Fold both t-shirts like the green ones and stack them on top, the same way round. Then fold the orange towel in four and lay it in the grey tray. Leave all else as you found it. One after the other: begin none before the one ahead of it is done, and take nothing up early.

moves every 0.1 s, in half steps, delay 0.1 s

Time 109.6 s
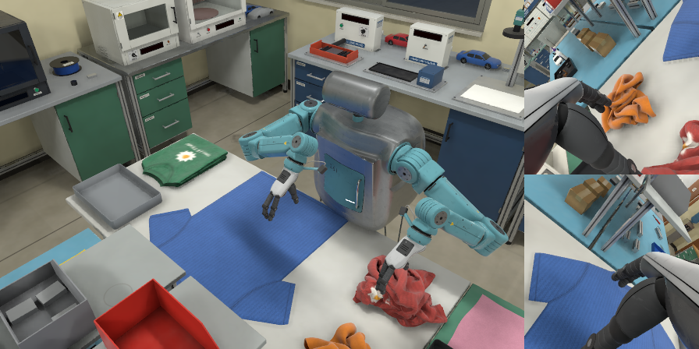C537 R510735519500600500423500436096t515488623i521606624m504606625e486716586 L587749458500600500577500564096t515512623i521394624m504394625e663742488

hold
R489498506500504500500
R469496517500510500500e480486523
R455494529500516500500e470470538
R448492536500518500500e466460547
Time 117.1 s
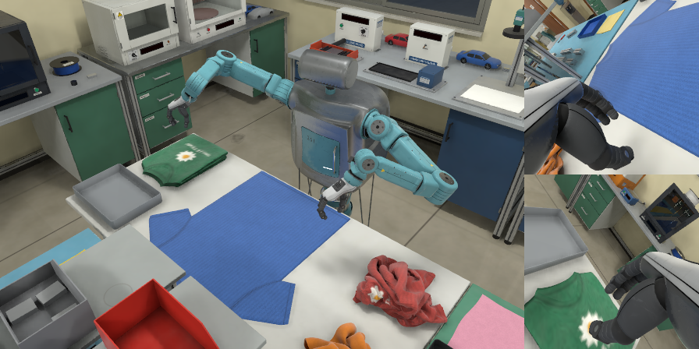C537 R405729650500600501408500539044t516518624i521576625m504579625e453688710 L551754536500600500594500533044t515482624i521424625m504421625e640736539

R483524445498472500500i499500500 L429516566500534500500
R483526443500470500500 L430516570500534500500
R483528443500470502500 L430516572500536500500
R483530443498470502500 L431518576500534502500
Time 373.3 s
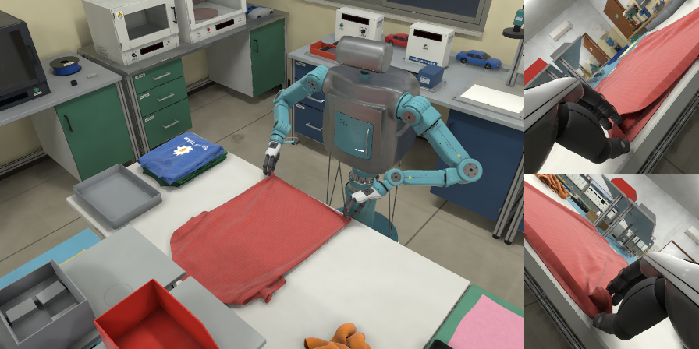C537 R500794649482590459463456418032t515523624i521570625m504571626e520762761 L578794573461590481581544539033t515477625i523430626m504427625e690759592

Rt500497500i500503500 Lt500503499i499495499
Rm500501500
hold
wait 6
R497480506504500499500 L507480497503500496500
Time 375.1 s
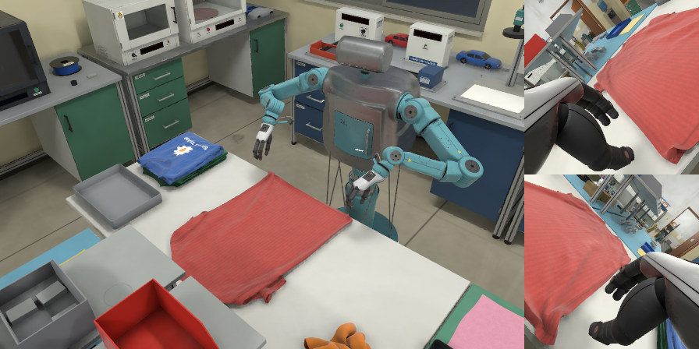C537 R491769651491598483449481416045t515517624i521577625m504577625e500749749 L580769565483598490582520554045t515483624i522423625m504423625e679747575

R443430479523518483500 L481432442518482477500
R441438474523518485500 L477438442516482478500
R444446473521516485500 L475446443515484482500
R447456475516514488500e477456431 L478456448513486484500
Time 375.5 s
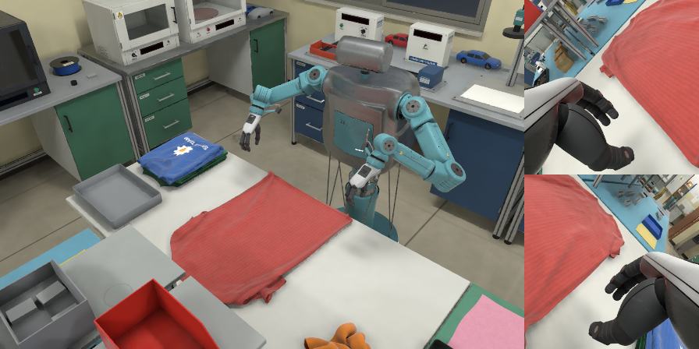C537 R480755647502600501437502422045t515517624i521577625m504577625e491744728 L577755553501600502575498566045t515483624i522423625m504423625e658743566

R457466479511512492500e481452452 L481466454510490487500e448460482
R474480488507506495500e490468476 L488480474505494493500e473470490
hold
hold
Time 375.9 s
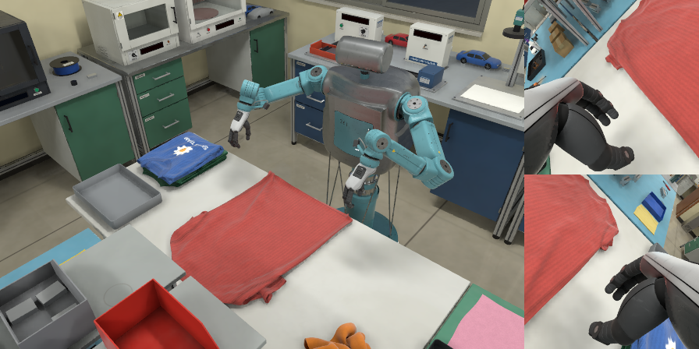C537 R471748643510599511432515429045t515517624i521577625m504577625e487736716 L574747544510599511569485571045t515483624i522423625m504423625e647735562

hold
B501500500
B507500500
B518500500
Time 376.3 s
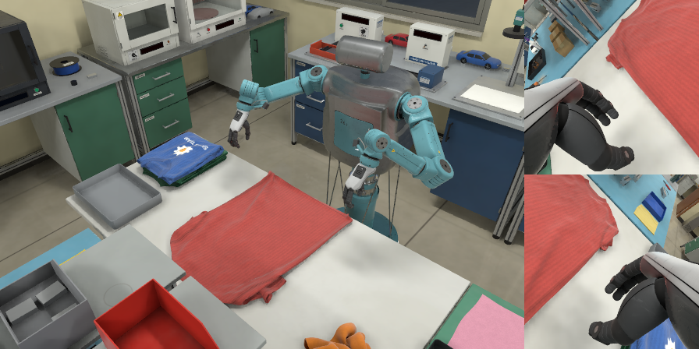C537 R471747643510599510432514428045t515517624i521577625m504577625e487736716 L574747544510599510569486571045t515483624i522423625m504423625e647735562

B530499500
B542499500
B551499499
B558499499
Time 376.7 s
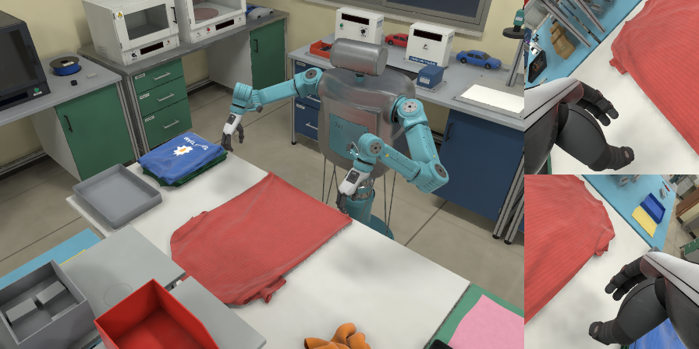C537 R463747635510599510432514428045t515517624i521577625m504577625e478736708 L565747536509599510569486571045t515483624i522423625m504423625e638736553

B562499500
B563499500
B560498499
B556498499
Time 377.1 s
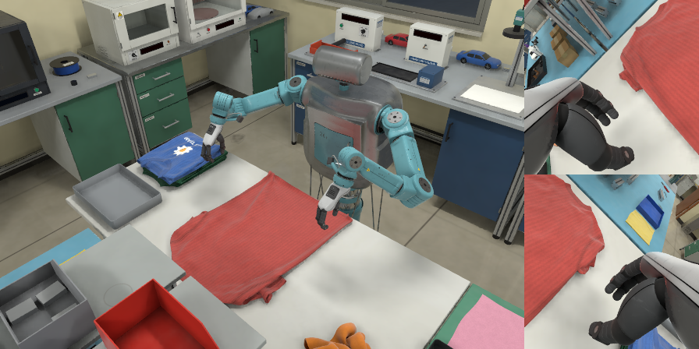C537 R443748616510599510432514429045t515517624i521577625m504577625e459736689 L546748517510599510569486571045t515483624i522423625m504423625e619735534

B550499500
B541500500
B530500500
B517500500
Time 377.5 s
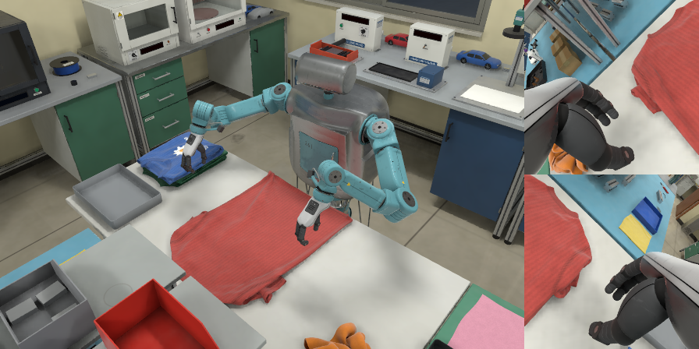C537 R427748600510599510431514429045t515517624i521577625m504577625e444736674 L529748501510599511569486571045t515483624i522423625m504423625e603735519

hold
hold
hold
hold
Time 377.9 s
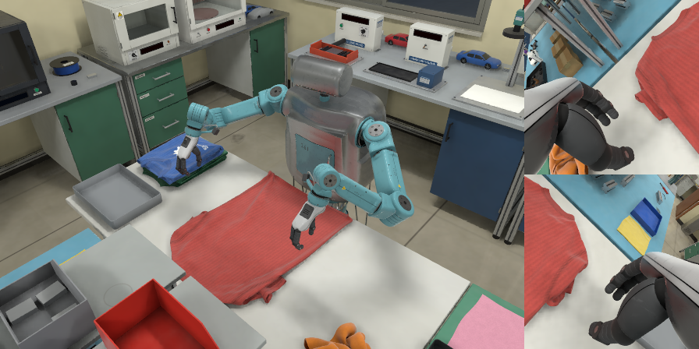C537 R425747597510599510431514429045t515517624i521577625m504577625e441736671 L527747498510599510569486571045t515483624i522423625m504423625e600735516

hold
hold
hold
R491512491496506501500 L483510489500500502500t500499500
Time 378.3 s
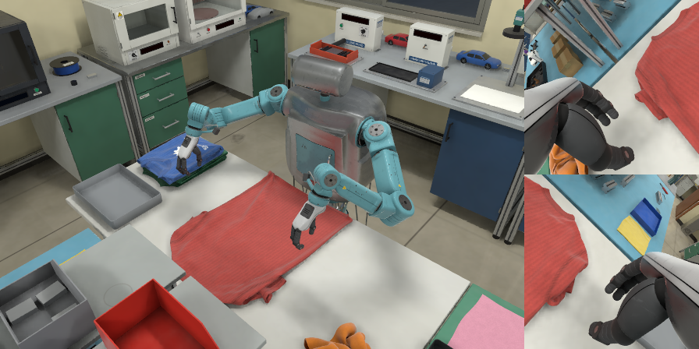C537 R425747597510599510431514429045t515517624i521577625m504577625e441736671 L527747498510599510569486571045t515483624i522423625m504423625e600735516

R481524481493512503500 L465522476497498504500t500493500i499504500m500502500
R476534476491516505500 L454532468497496504500t500498500i500502500
R474540472489520508500 L449538465497496506500t500493499i500505499m500503499
R474548470487522508500 L445546465495496507500t500502500i500501500m500501500
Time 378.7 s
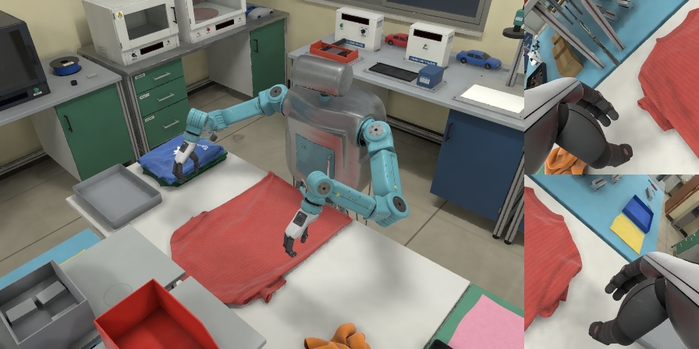C537 R420753593508600504425509435045t515517624i521577625m504577625e441738670 L519752493507599510568488572039t515479624i521426625m504425625e596737516

R475552468485524508500 L443554465495496507500m500501500
R474556470485526508500 L443560467495496507500i500498501
R479560468484526510500 L446564469495496507500i500499500
R484562471484524510500 L451566474494496509500
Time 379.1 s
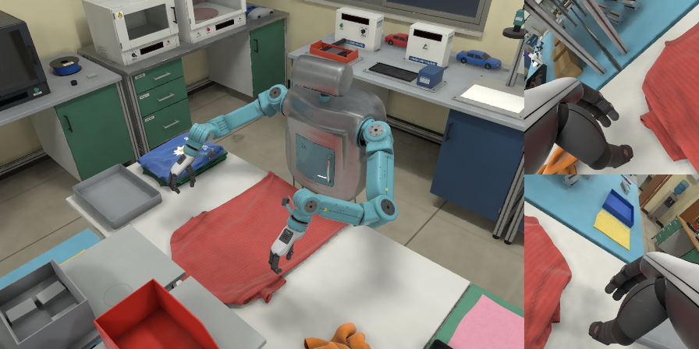C537 R415764586502600493414498449045t515517624i521577625m504577625e444745669 L507764485502600507566493575040t515480624i521426626m504426625e588741518

R488562474487522508500 L455566477494496509500
R490560476487520508500 L460566482496496510500
R494558477489520508500 L464564486496496512500
R497552481491516507500 L471558489496496510500
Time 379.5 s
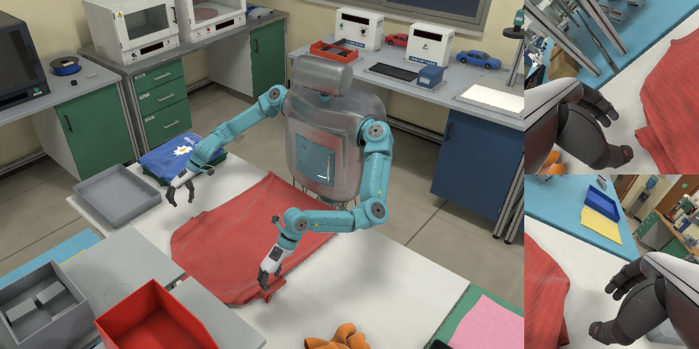C537 R412777580495598483407489464045t515517624i521577625m504577625e448753667 L498778481496600505564499576040t515481624i521426625m504426625e582746522

R501542484493512505500 L479550493497496508500
R499524492495508503500 L488530498499498506500
R500510498
hold
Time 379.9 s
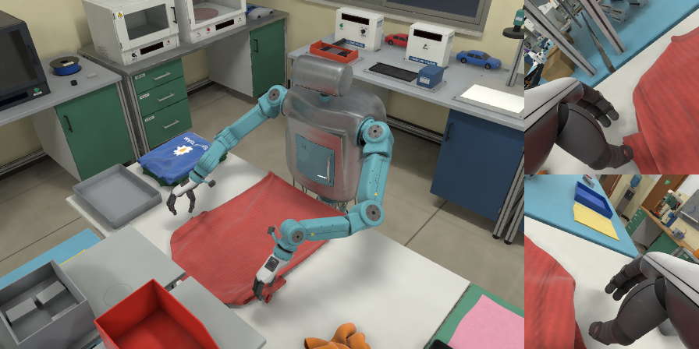C537 R411785577490597479405485473045t515517624i521577625m504577625e452758665 L494786479491600503563503578040t515481624i521426625m504426625e580750525

hold
R502510500 L500512500
R504522503 L500524502
R506532501e505508509 L497534506
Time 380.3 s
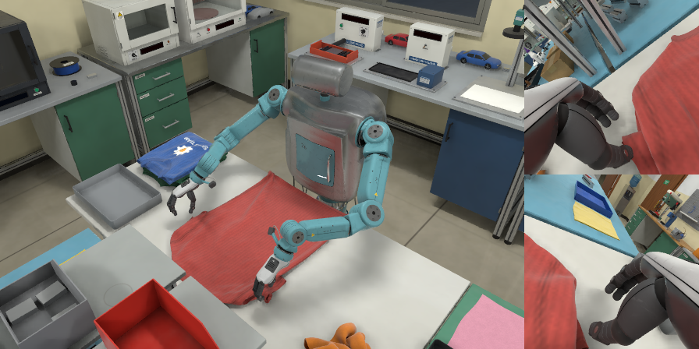C537 R412786577490597479405484473045t515517624i521577625m504577625e453758665 L494788480491600503563503578040t515481624i521426625m504426625e580750525

R507534497e505508507 L497536506498500500500
R507534497 L497532504
R507528495 L498526502
R505516497 L500516502
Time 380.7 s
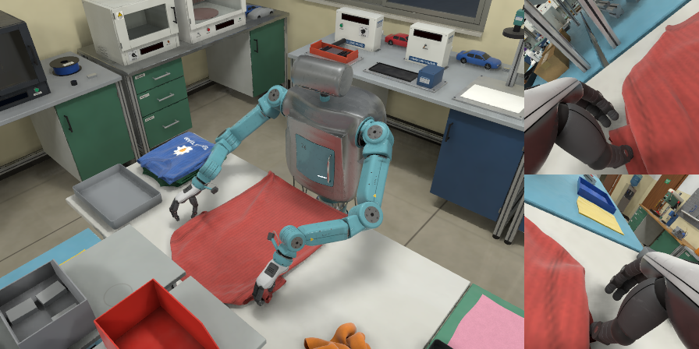C537 R413793577490597479405484473045t515517624i521577625m504577625e454760666 L493795480491600502563504578040t515481624i521426625m504426625e580753526

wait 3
L500502500
R500502500 L500504500t500501501
R500504500
R498506498
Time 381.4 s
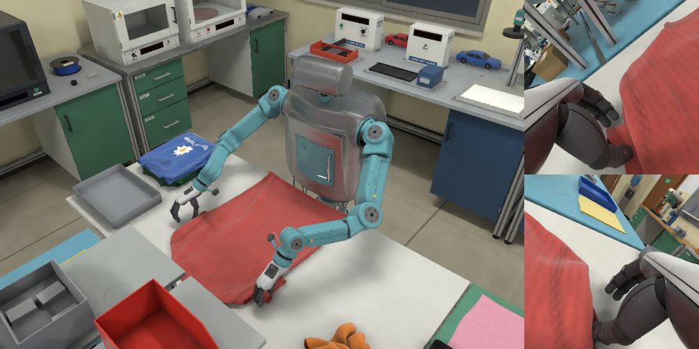C537 R414795576490597479405484473045t515517624i521577625m504577625e455761665 L493796481491600502563504578039t515480624i521426625m504426625e580754527

R498506498 L500506500
R498506498
hold
hold
